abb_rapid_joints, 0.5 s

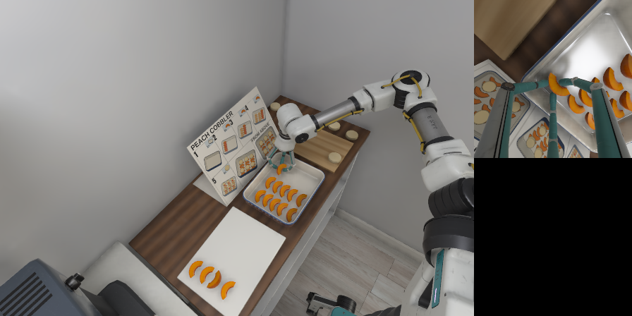R joints 110 66 -122 111 87 -71 -54, 553 -387 31, 8 -1 -100, -15 99 -2, 25, tips 0 -17 199, 18 11 199, -16 9 199. Torso joints 344. Base. Camera 301 316 989, 36 -53 -77, -87 -48 -7
MoveAbsJ [110.5,65.9,-121.8,111.5,87.4,-70.5,-53.9], vmax, fine, tool0;
g_MoveTo 25.0;
Set_thumb [0.0,-17.2,198.9];
Set_index [18.1,10.6,199.4];
Set_middle [-15.9,9.5,199.1];
Set_torso [343.6];
Set_base [0.0,0.0,0.0];

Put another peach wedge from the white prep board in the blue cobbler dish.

MoveAbsJ [109.1,65.7,-122.0,111.2,86.5,-69.3,-54.4], vmax, fine, tool0;
g_MoveTo 10.0;
Set_thumb [0.0,-15.9,198.7];
Set_index [11.3,7.4,197.4];
Set_middle [-12.6,9.4,198.6];
Set_base [0.0,0.1,0.0];
